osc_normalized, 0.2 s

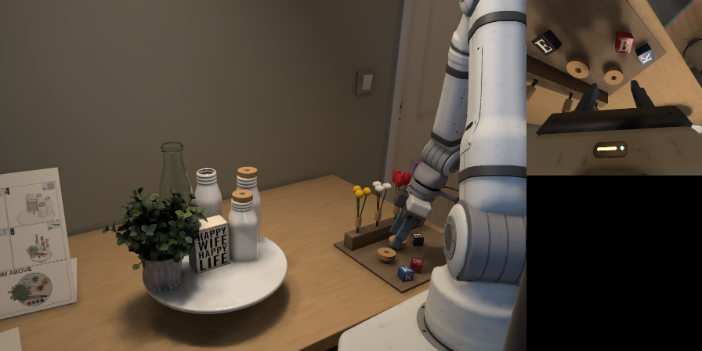R 370 -185 82, 24 24 -94, -69 73 0, 60. Base. Camera -209 559 591, 79 -49 -37, -53 -85 0

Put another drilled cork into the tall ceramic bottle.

[0.035, 0.015, -0.102, 0.000, 0.000, 0.000, -0.09, 0.000, 0.000, 0.000]
